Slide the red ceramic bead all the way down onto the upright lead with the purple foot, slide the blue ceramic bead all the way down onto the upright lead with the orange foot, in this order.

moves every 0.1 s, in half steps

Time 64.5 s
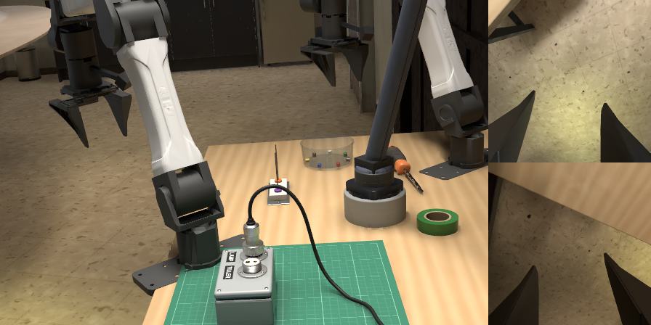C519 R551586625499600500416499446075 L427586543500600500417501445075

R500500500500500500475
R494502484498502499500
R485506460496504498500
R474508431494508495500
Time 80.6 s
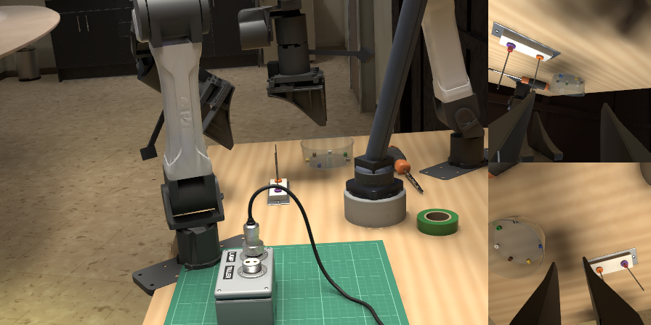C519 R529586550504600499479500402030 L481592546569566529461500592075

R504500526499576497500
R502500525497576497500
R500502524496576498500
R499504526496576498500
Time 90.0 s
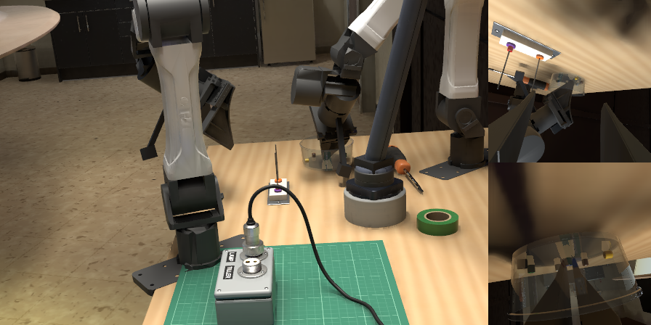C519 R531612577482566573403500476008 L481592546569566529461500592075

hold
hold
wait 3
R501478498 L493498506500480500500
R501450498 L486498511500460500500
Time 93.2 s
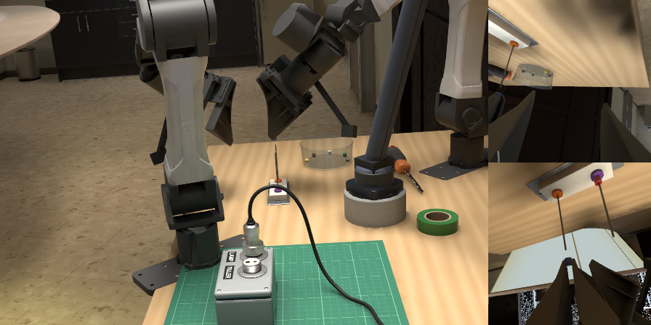C519 R503589543430566527464500407007 L478592549554566552430500572075

R502506501
hold
hold
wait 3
R498500499
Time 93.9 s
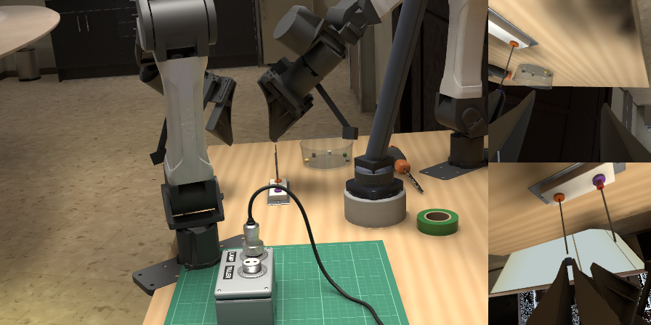C519 R504590543430566527464501407007 L478592549554566552430500572075

hold
R498502499
R498504499
R497508501
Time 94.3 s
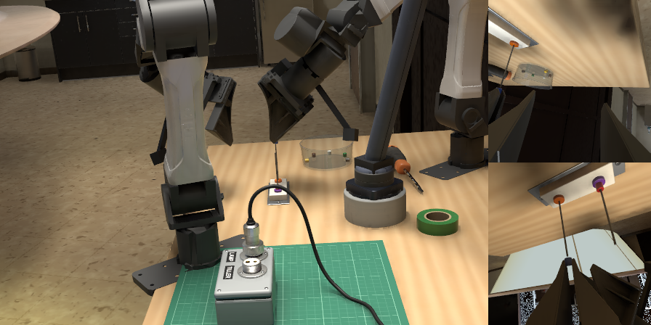C519 R504590543430566527464501407007 L478592549554566552430500572075

R497510501
R497508501
hold
hold
hold
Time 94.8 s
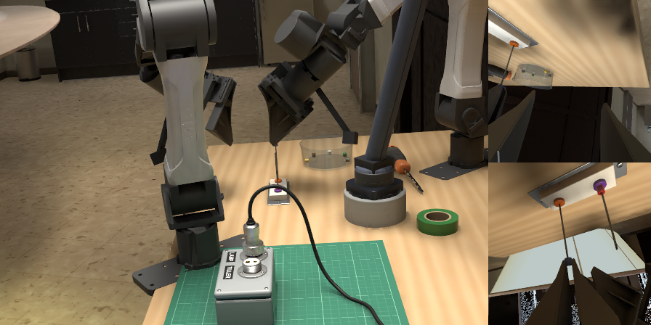C519 R503592543430566527464501407007 L478592549554566552430500572075

R498512499
R497524497
R498538499
R497544501
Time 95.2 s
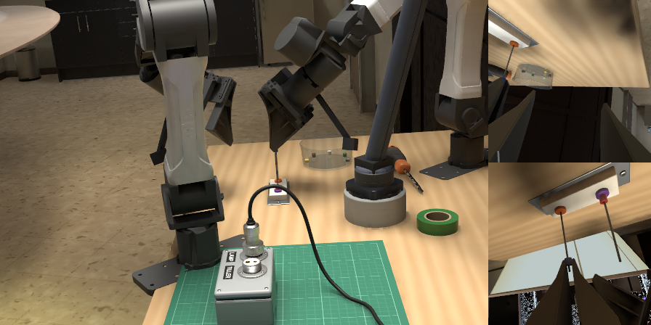C519 R503596543430566528464501407007 L478592549554566552430500572075

R498548499
R498548499
R497546501
R496538500
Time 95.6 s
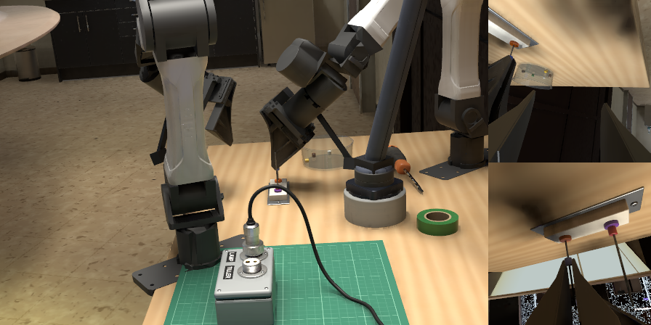C519 R503604543430566528464500407007 L478592549554566552430500572075

R496528498
R496516498
R496508498
hold
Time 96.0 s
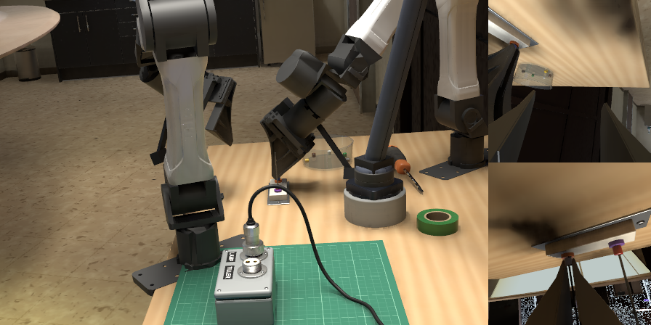C519 R503608543430566528464501407007 L478592549554566552430500572075

hold
R496500498499500502511
R496498498
hold
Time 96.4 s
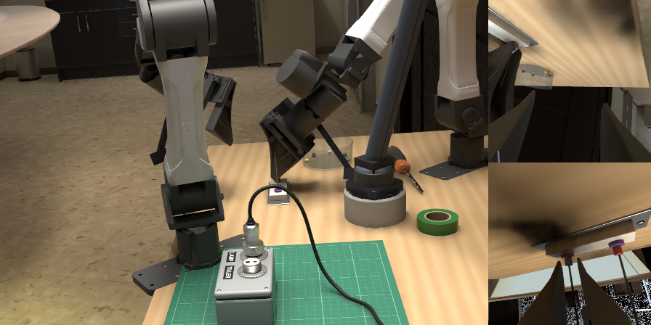C519 R503608543430566528464501407018 L478592549554566552430500572075

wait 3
R503486497499500502504
R510472493
R515452491
R516436489
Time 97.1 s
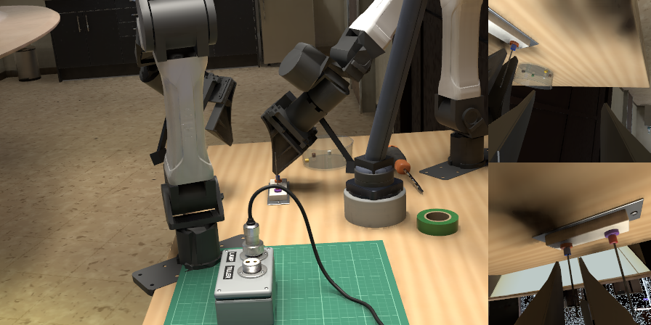C519 R504605542430566527464500407022 L478592549554566552430500572075

R518420495
R522410501
R535414505499500493500
R551426508497502488500
